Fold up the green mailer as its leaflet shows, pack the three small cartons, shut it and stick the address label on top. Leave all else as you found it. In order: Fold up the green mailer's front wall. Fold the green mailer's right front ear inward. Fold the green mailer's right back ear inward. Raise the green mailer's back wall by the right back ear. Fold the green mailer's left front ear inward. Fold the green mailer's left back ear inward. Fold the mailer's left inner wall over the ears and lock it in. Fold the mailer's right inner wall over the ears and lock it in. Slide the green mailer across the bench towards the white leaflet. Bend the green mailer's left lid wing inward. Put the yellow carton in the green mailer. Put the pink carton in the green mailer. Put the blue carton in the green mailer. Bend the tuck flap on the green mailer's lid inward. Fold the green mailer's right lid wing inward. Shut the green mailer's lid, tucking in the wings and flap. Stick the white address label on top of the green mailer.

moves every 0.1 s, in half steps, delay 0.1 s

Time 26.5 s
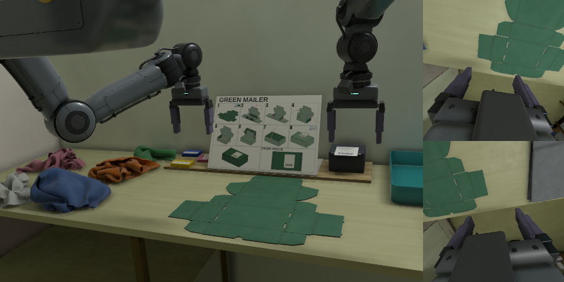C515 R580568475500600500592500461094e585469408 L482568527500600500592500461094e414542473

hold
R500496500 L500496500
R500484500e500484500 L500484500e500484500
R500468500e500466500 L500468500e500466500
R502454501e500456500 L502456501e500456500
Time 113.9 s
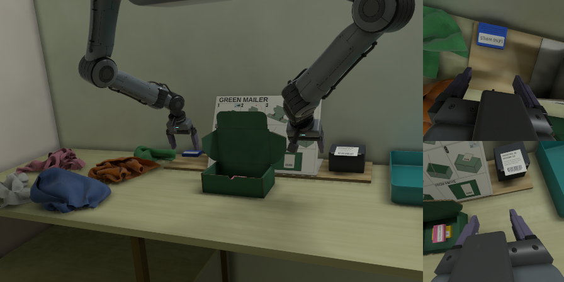C515 R570593548527575561592500460071e588494460 L465613648511595529593500463094e408520566

L517508598
L512506579
L507504544
hold
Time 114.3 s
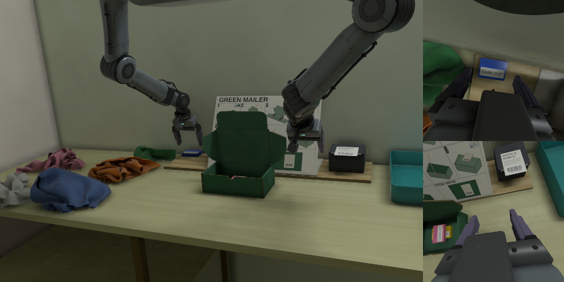C515 R570593548527575561592500460071e588494460 L468615668511595529593500464094e420520583

L500500500
hold
hold
hold
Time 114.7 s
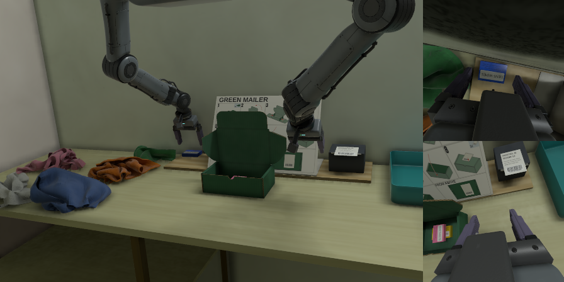C515 R570593548527575561592500460071e588494460 L469615669511595529593500464094e422520585

L498502499
hold
L498500499
hold
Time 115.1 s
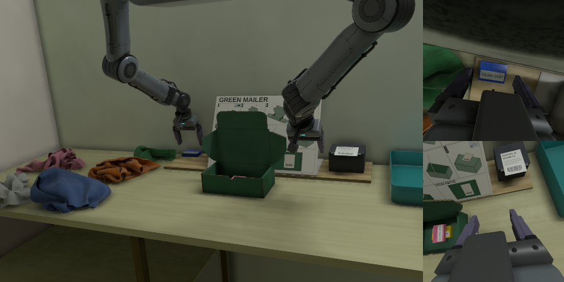C515 R570593548527575561592500460071e588494460 L468615669511595529593500464094e422520585

hold
hold
L500518500
L502534501
L502538501500498500500
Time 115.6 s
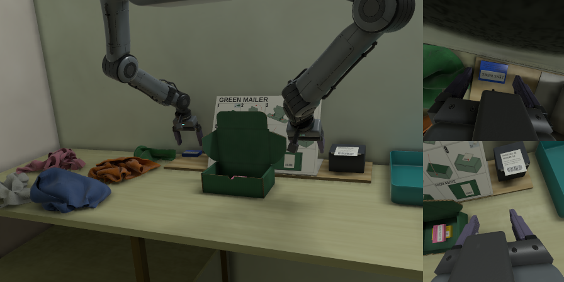C515 R570593548527575561592500460071e588494460 L468616669511595529593500464094e422520586

L502536501
L502532501
L500526500
L500514500
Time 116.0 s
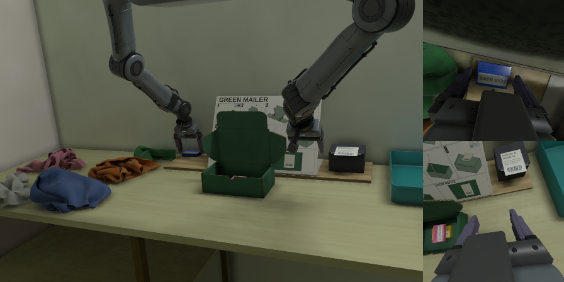C515 R570593548527575561592500460071e588494460 L469624669511595529594500465094e427519589

hold
L500500500
hold
L498500499500500500497
L500500500
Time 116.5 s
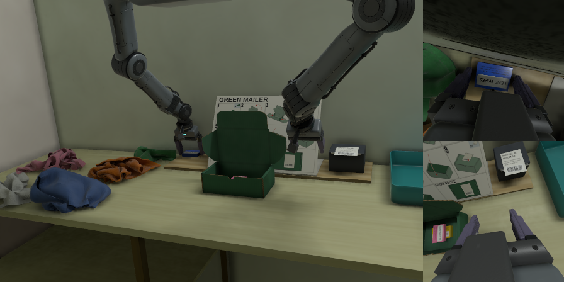C515 R570593548527575561592500460071e588494460 L469626669511595529594500465094e428519590

hold
L500500500500500500497
L500500500
L500500500500500500497
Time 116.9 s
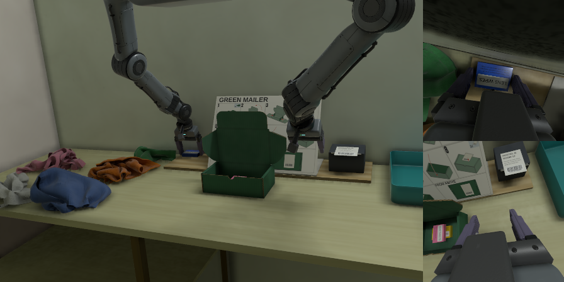C515 R570593548527575561592500460071e588494460 L469626669511595529594500465088e428519590

hold
L500500500500500500497
hold
L500500500500500500497
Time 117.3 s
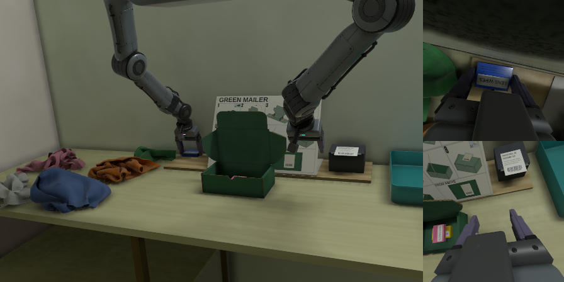C515 R570593548527575561592500460071e588494460 L469626669511595529594500465082e428519590

hold
L500500500500500500497
hold
L500500500500500500497
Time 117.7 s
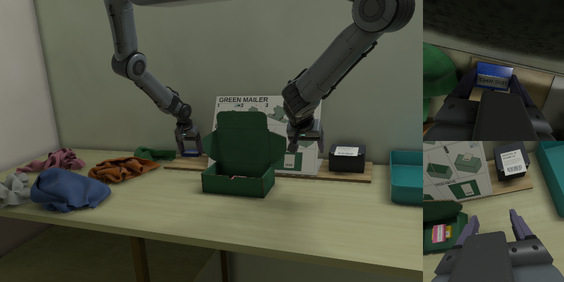C515 R570593548527575561592500460071e588494460 L469626669511595529594500465076e428519590

hold
L500500500500500500497
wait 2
L500496500
L500482500
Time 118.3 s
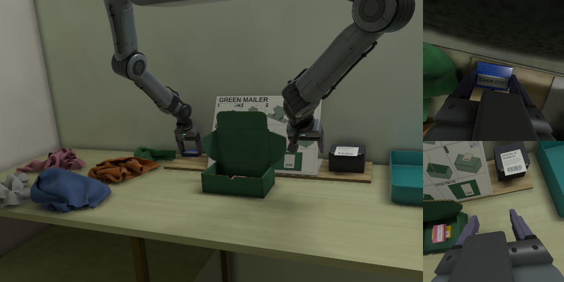C515 R570593548527575561592500460071e588494460 L469626669511595529594500465074e428519590

L499468497
L497454486
L494448467
L488462436
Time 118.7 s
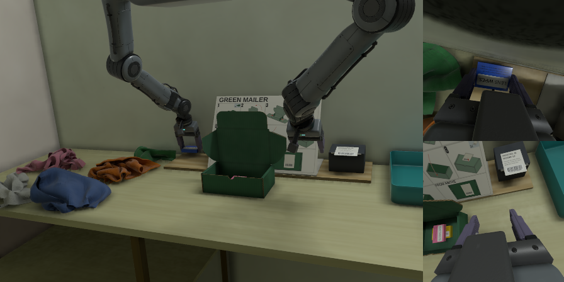C515 R570593548527575561592500460071e588494460 L468619668511595529594500465074e423520586

L483480411
L483490397500502500500
L483492397
L482492399e442484432
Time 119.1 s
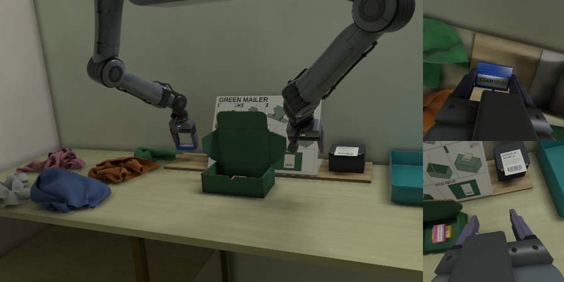C515 R570593548527575561592500460071e588494460 L465613650511595529593500464074e411521569

L482492399
L481490401500502500500
L484490400
L484490400
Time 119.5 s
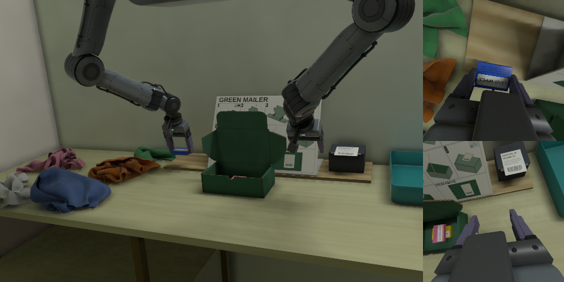C515 R570593548527575561592500460071e588494460 L461611628511595529593500464074e399517554

L482490399500502500500
L482490399
L485492401
L502492403
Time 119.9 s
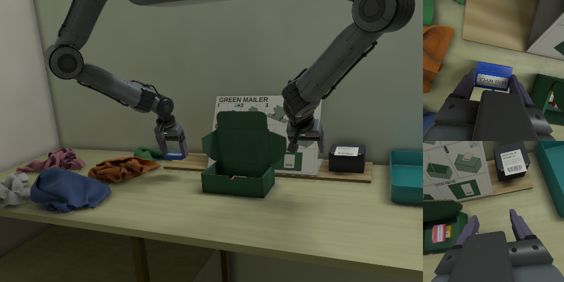C515 R570593548527575561592500460071e588494460 L457609605511595529593500463074e389510543

L522492407500502500500
L552496424
L577498441
L593500454
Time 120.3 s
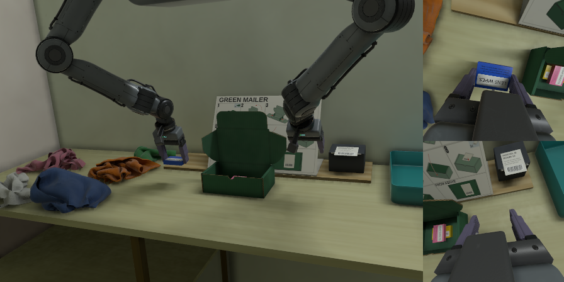C515 R570593548527575561592500460071e588494460 L461607585512595529592500462074e388507535

L595500460500502500500
L594500462
L594500462
L597500461e581526497
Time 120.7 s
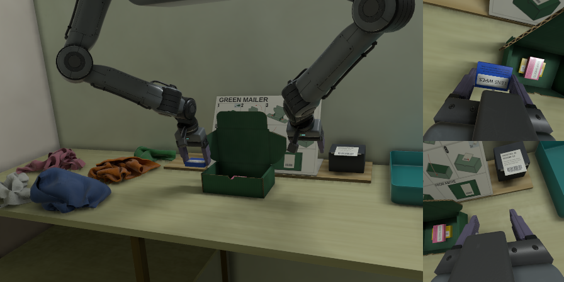C515 R570593548527575561592500460071e588494460 L482607576512595529592500461074e404514532

L594500462500502500500
L591504469
L585512479
L562528507
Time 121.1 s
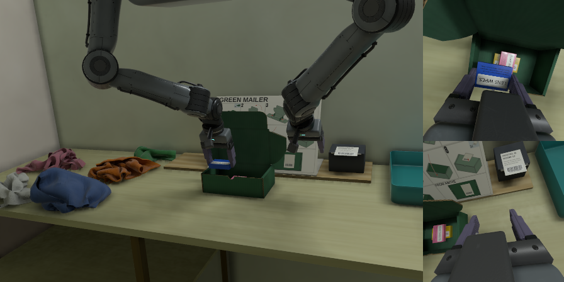C515 R570593548527575561592500460071e588494460 L503608567512595529592500460074e423519531

L536542528
L513550525
L502550510
L500536500
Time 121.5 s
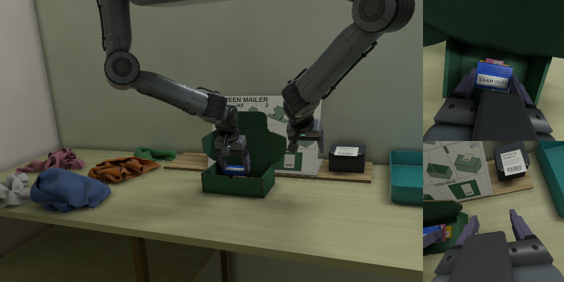C515 R570593549527575561592500460071e588494460 L513616571512595529592501460074e435520534

L498520499
L499508502
hold
hold
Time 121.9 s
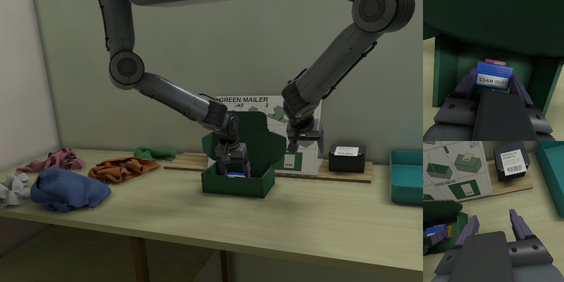C515 R570593548527575561592500460071e588494460 L513622571512595529592500460074e437521535

hold
hold
L498500499500500500513
hold
L500500500
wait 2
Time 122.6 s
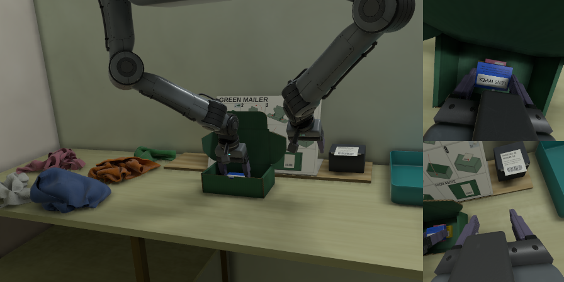C515 R570593548527575561592500460071e588494460 L513622571512595529592500460074e437521535

hold
hold
hold
L499482497
L497450497
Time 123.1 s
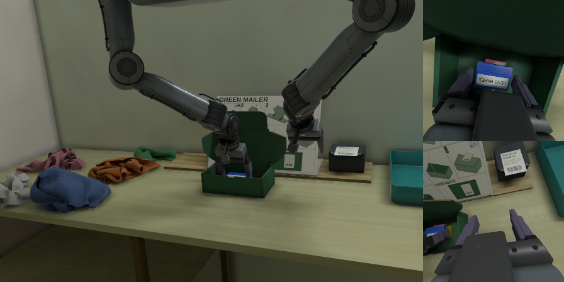C515 R570593548527575561592500460071e588494460 L513622571512595529592500460087e437521535

L493430495
L494424493e472498495
L498440495
L499474497
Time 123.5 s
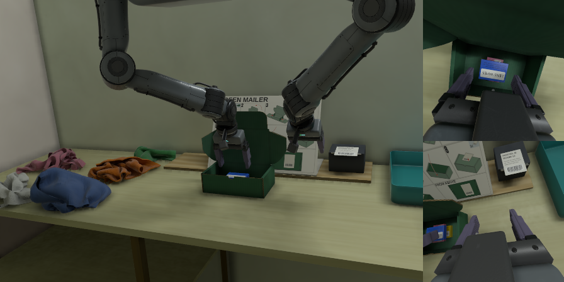C515 R570593548527575561592500460071e588494460 L512608570513595528592500460087e431520533

hold
hold
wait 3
L501498503
hold
